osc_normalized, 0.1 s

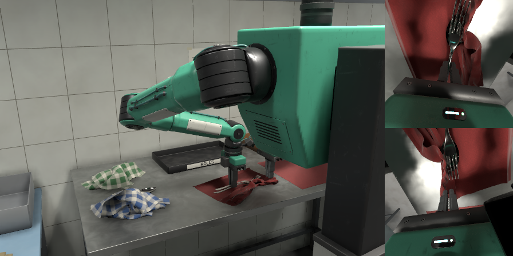R 384 -185 39, -1 0 -100, 100 -10 -1, 4. L 418 -32 26, 0 0 -100, -99 11 0, 8. Base. Camera -508 642 567, 85 -46 -27, -48 -87 -3

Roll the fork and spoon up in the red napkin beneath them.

[0.000, 0.000, -0.033, 0.000, 0.000, 0.000, 0.87, 0.000, 0.000, 0.000, 0.000, 0.000, 0.000, 0.59, 0.000, 0.000, 0.000]
